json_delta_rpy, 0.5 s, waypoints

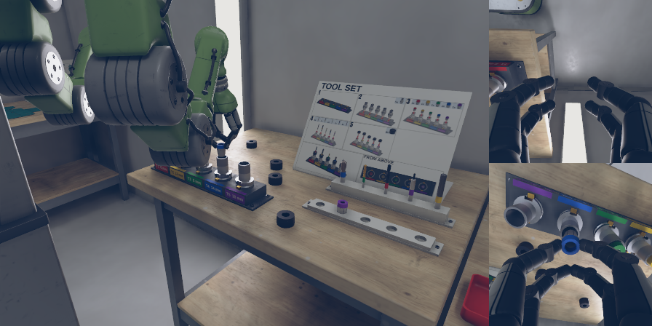R 432 25 143, 13 5 -99, -34 94 0, 17, tips 19 -16 146, 18 17 146, -18 6 142, -18 -6 143. L 360 457 159, 14 0 -99, 0 100 0, 42, tips 18 29 146, 18 -29 146, -18 -29 147, -18 29 147. Base. Camera -162 -595 425, 68 63 -38, 66 -75 -4

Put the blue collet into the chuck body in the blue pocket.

{"right": {"position": {"x": 0.7, "y": -0.4, "z": -26.0}, "grip": 0.01, "thumb": {"thumb_x": 0.0, "thumb_y": 12.9, "thumb_z": -6.1}, "index": {"index_x": 0.0, "index_y": -20.1, "index_z": -8.0}, "middle": {"middle_x": 0.0, "middle_y": -7.9, "middle_z": -3.7}, "ring": {"ring_x": 0.0, "ring_y": 7.9, "ring_z": -4.0}}, "left": {"position": {"x": -0.1, "y": -0.3, "z": 0.2}, "rotation": {"roll": 0.1, "pitch": 0.0, "yaw": 0.0}, "grip": 0.34, "thumb": {"thumb_x": 0.0, "thumb_y": 0.1, "thumb_z": 0.0}, "index": {"index_x": 0.0, "index_y": -0.2, "index_z": 0.0}, "middle": {"middle_x": 0.0, "middle_y": -0.3, "middle_z": 0.1}, "ring": {"ring_x": 0.0, "ring_y": 0.3, "ring_z": 0.1}}}
